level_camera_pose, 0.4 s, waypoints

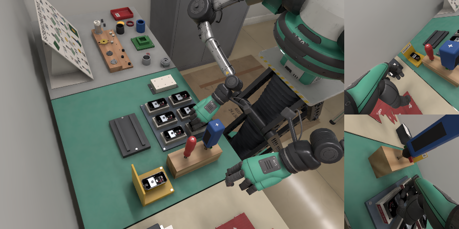R 183 761 524, -28 95 17, -61 -4 -79, 0, tips 17 35 106, 19 55 108, 7 44 68, -10 41 61, -21 40 55. L 258 582 233, 0 100 3, 98 0 20, 54, tips 15 -12 124, 23 -81 125, 6 -81 126, -10 -40 66, -21 -40 59. Base. Camera 1584, 9 80 59, 99 -11 0
R546690381472595517439496421000t500500500i500500500m500500500r500500500l500500500 L565645308500600503598500520054t500500500i500500500m500500500r500500500l500500500 B500500500

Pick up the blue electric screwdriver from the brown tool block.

R546690381472595517439496421007t500496500i499507500m499500505r500500502l500500502 Lt500501500
